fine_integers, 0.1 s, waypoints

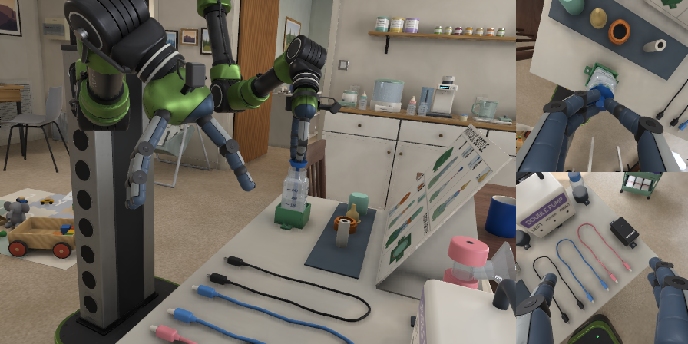R 549 -493 218, 43 -25 -87, -50 -87 0, 126, tips 0 -75 146, 12 74 147, -12 74 147. L 520 -40 171, 0 1 -100, 43 -90 -1, 4, tips 0 11 145, 12 -11 147, -12 -10 146. Camera 805 -854 369, -41 87 -28, 89 45 7
54885,-49274,21788,28129,-7499,7467,12610,0,-7485,14559,1151,7367,14672,-1151,7365,14673,52046,-3972,17117,-30559,-6971,-52,381,0,1073,14496,1152,-1055,14657,-1152,-980,14618

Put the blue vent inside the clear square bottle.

54933,-49216,21854,28129,-7499,7469,12610,0,-7483,14560,1151,7360,14675,-1152,7360,14675,52004,-3978,15197,-30527,-7193,-57,0,0,270,14167,1151,-324,14399,-1151,-419,14396
